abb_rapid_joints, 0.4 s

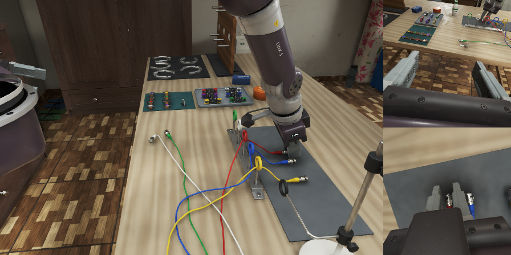R joints 20 72 16 59 1 10 31, 603 -386 23, 37 -14 -92, -74 -64 -21, 21. L joints 64 47 41 122 -92 -68 142, 302 210 175, 73 -60 -32, -66 -74 -11, 94. Torso joints 774. Camera 1 -507 423, 70 51 -51, 58 -81 -1
T_ROB_R: MoveAbsJ [20.1,71.8,16.4,58.5,0.6,9.6,30.6], vmax, fine, tool0;
T_ROB_R: g_MoveTo 21.4;
T_ROB_L: MoveAbsJ [63.6,46.6,40.7,122.1,-91.9,-67.7,142.1], vmax, fine, tool0;
T_ROB_L: g_MoveTo 94.0;
Set_torso [773.7];

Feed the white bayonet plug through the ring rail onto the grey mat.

T_ROB_R: MoveAbsJ [19.8,67.4,17.0,61.9,-0.1,11.1,26.5], vmax, fine, tool0;
T_ROB_L: MoveAbsJ [63.7,46.6,40.7,122.1,-92.0,-67.7,142.1], vmax, fine, tool0;
